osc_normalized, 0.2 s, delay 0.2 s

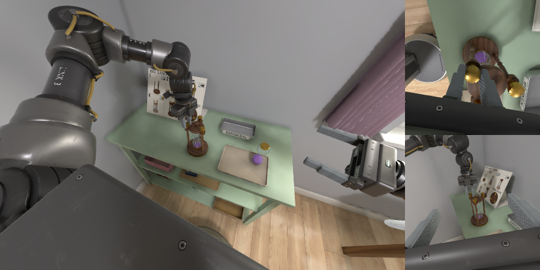R 426 -134 1184, 25 97 -7, 97 -24 8, 110. L 501 304 1006, 0 0 -100, 97 -26 0, 24. Camera 120 35 1452, 59 29 -75, 44 -90 0

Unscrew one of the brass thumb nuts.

[0.000, 0.000, 0.000, 0.000, 0.000, 0.000, -1.00, 0.000, 0.000, 0.000, 0.001, 0.001, 0.663, 1.00]
